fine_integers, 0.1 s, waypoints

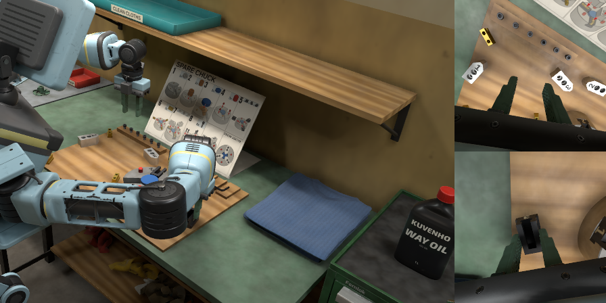R 514 -305 48, 0 0 -100, -47 88 0, 29. L 569 136 159, 0 0 -100, 47 -88 0, 41. Base. Camera -164 -1168 893, 58 64 -50, 78 -62 11
51365,-30522,4758,7664,-30414,21,2867,56903,13600,15894,-30445,-7674,-13,4068,0,0,0

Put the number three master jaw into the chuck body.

50561,-29110,8555,7427,-30443,76,0,56926,13555,15907,-30491,-7618,-72,4068,-4,-61,-2
